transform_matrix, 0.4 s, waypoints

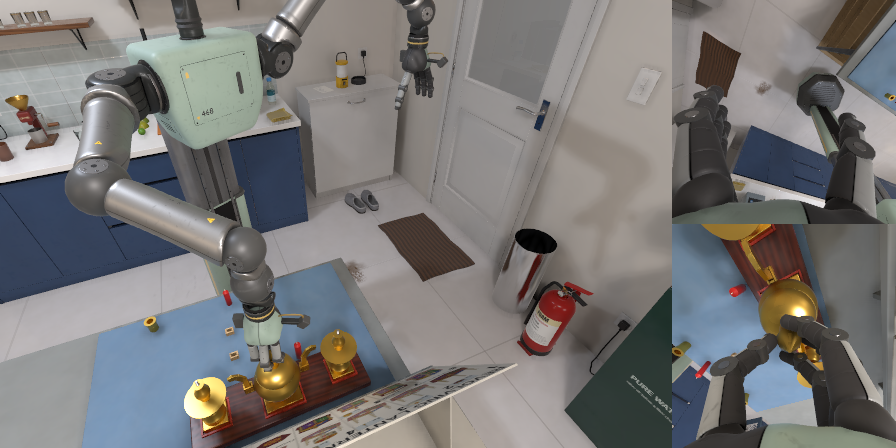R 625 -298 204, -1 0 -100, 69 -73 0, 26, tips 0 -17 144, 23 5 146, 0 27 147, -23 0 145. L 455 472 517, 0 0 -100, 0 -100 0, 126, tips 0 76 145, 23 -74 147, 0 -74 147, -23 -74 147. Base. Camera 1035 -498 906, -54 56 -63, 74 68 -3
right matrix: 0.727 0.686 -0.006 0.625 0.686 -0.727 -0.001 -0.298 -0.005 -0.003 -1.000 0.204; gripper: 0.026; thumb: 0.000 -0.017 0.144; index: 0.023 0.005 0.146; middle: 0.000 0.027 0.147; ring: -0.023 0.000 0.145
left matrix: 1.000 0.000 -0.002 0.455 0.000 -1.000 -0.001 0.472 -0.002 0.001 -1.000 0.517; gripper: 0.126; thumb: 0.000 0.076 0.145; index: 0.023 -0.074 0.147; middle: 0.000 -0.074 0.147; ring: -0.023 -0.074 0.147
base: 0.000 0.000 0.000

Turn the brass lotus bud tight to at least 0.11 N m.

right matrix: 0.725 0.689 -0.006 0.626 0.689 -0.725 -0.001 -0.298 -0.005 -0.003 -1.000 0.204; gripper: 0.028; thumb: 0.000 -0.018 0.144; index: 0.023 0.006 0.146; middle: 0.000 0.028 0.147; ring: -0.023 0.001 0.144
left matrix: 1.000 -0.001 -0.001 0.455 -0.001 -1.000 -0.001 0.471 -0.001 0.001 -1.000 0.517
